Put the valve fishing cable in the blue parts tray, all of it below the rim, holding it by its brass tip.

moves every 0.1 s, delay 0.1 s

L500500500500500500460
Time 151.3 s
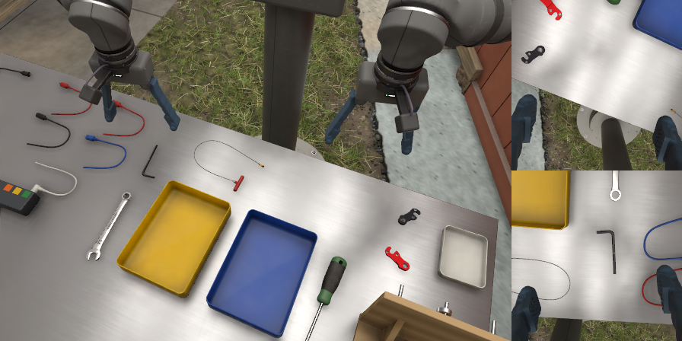C557 R442648382500600500401500517124e397595451 L553636359500600500401500516124e627587395

L495504503500502500460
L486511507500505500460
L474522513500509500500
L463532519500511500500
L456538523500512500460
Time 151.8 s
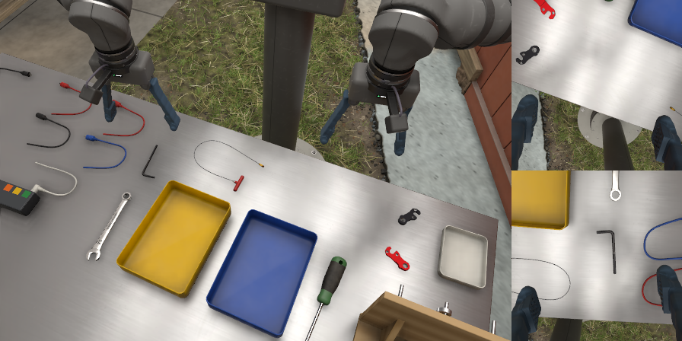C557 R442648382500600500401500517124e397595451 L550639361500600500402500520113e625589394

L452541525500512500460
L450542526500513501460
L450542526500513501467
L450542527500513501500e461530485
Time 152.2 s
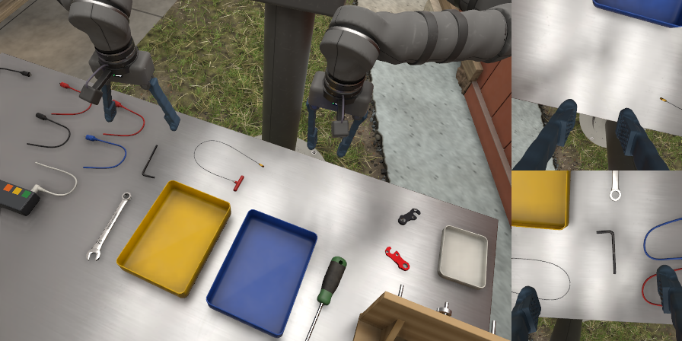C557 R442648382500600500401500517124e397594451 L536651368501600500406501533033e616594389

L450542527500513501500
L450543527500513501500
L450543526500513501500
L454539524500513501500
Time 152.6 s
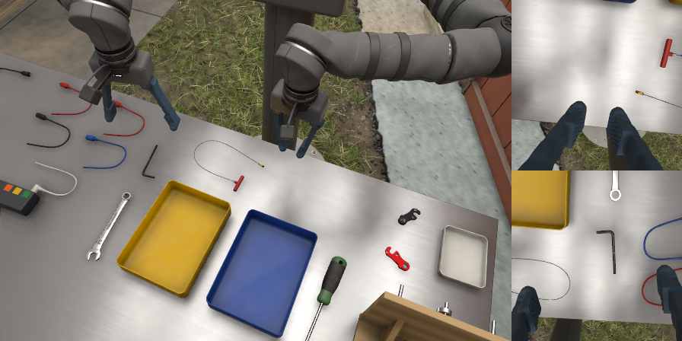C557 R442648382500600500401500517124e397594451 L520665376500600500411500546024e603603384

L460533521500512501500
L472523515500509501500
L484514509
hold
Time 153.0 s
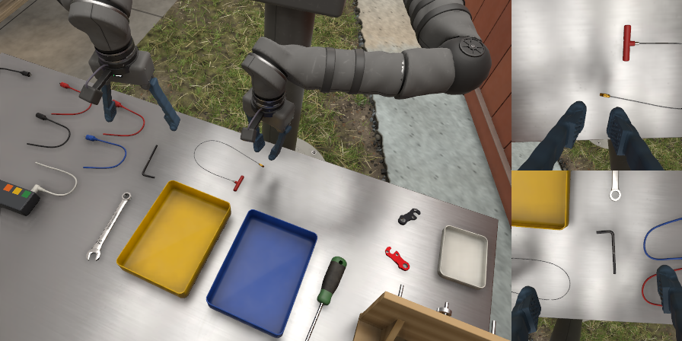C557 R442648382500600500401500517124e397594451 L507676383500600500418500557024e590611383

hold
hold
hold
L500503499
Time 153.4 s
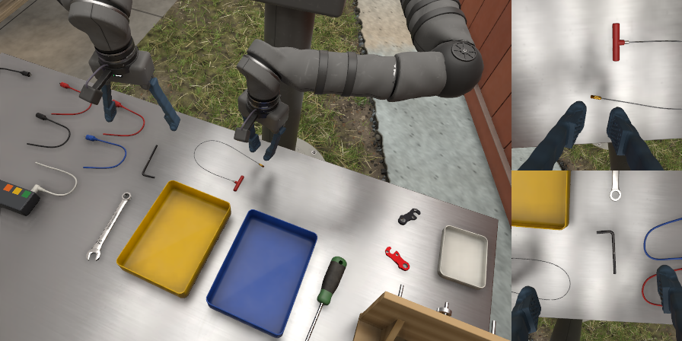C557 R442648382500600500401500517124e397595451 L505677384500600500419500559024e589612383

L499519497500502500500e499517503
L499536495500503500500e498529505
L499541495e498532506
L500536497
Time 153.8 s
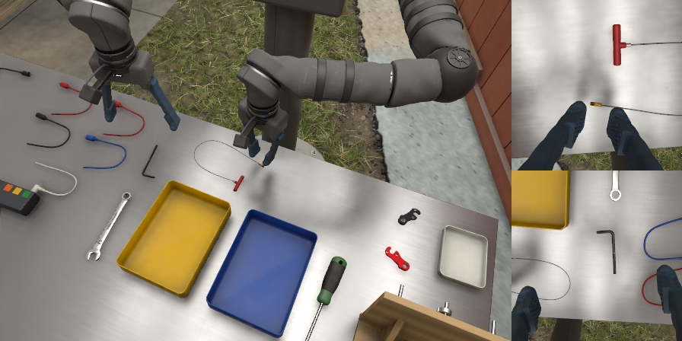C557 R442648382500600500401500517124e397595451 L505686383500600501421500561024e588619384

L500526499
L500519499
L500512500
L500511500500500500488
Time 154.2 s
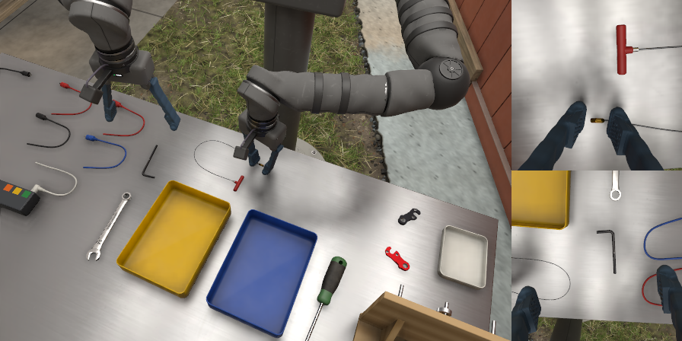C557 R442648382500600500401500517124e397595451 L505691383500600500421500561024e588623385

hold
hold
hold
L500510500
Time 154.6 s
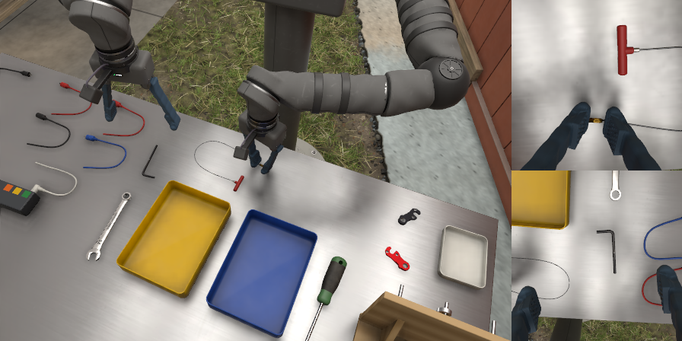C557 R442648382500600500401500517124e397595451 L505691382500600500421500561014e588623385

hold
hold
L500510500500500500497
hold
hold
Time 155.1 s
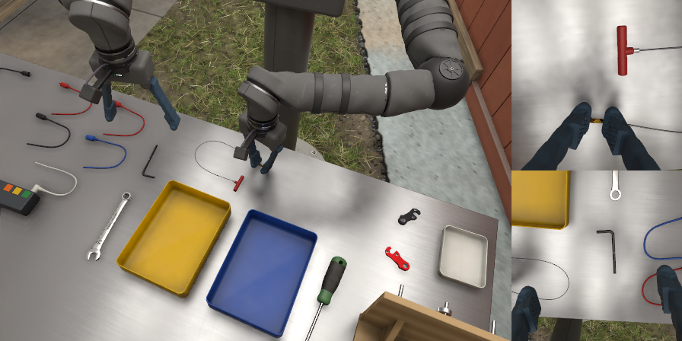C557 R442648382500600500401500517124e397595451 L505691382500600500421500561013e588623385

hold
L500508500495500493500
L501506500490500486500
L501505500486500481500
L501505500484500479500
